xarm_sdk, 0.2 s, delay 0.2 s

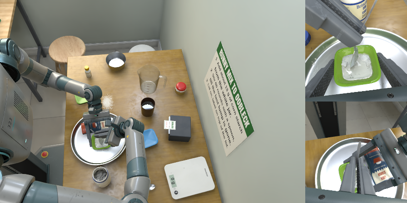R 358 24 128, -64 29 -72, 41 91 0, 5. L 363 22 30, 1 -73 -69, -100 -1 0, 95. Base. Camera 470 -450 1237, 14 48 -87, 98 -19 6
right.set_servo_cartesian([358.5, 24.3, 128.3, -179.9, -44.2, 155.6])
right.set_gripper_position(34)
left.set_servo_cartesian([363.0, 22.2, 30.1, 179.9, -46.6, -89.3])
left.set_gripper_position(633)
base.move(0.0, 0.0, 0.0)

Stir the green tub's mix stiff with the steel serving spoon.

right.set_servo_cartesian([347.7, 45.3, 128.0, -179.7, -44.1, 155.6])
right.set_gripper_position(0)
left.set_servo_cartesian([362.9, 22.3, 29.5, 179.8, -46.6, -89.2])
left.set_gripper_position(610)
